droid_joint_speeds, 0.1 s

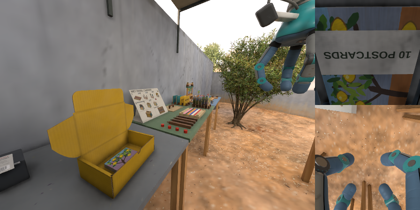R joints 79 69 -49 121 106 -104 109, 368 -252 321, 1 1 -100, 79 -61 0, 50, tips 0 -32 123, 31 0 123, 0 32 123, -32 0 123. L joints 46 90 -91 73 -66 47 -102, 327 667 3, -1 0 -100, 7 -100 0, 126, tips 0 88 114, 88 0 114, 0 -86 115, -89 0 113. Torso joints 478. Base. Head 0 12. Camera 169 0 326, 98 0 -21, 0 -100 0

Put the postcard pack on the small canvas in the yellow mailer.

[0.00, -0.01, 0.00, -0.01, 0.00, 0.00, 0.00, 0.60, 0.000, 0.000, 0.000, 0.000, 0.000, 0.000, 0.000, 0.000, 0.000, 0.000, 0.000, 0.000, 0.00, -0.01, 0.00, -0.01, 0.00, 0.00, -0.01, 0.00, 0.000, -0.058, 0.036, -0.040, 0.000, 0.028, 0.000, 0.041, 0.029, 0.023, 0.000, 0.014, 0.000, 0.000, 0.000, 0.00, 0.00, 0.00]
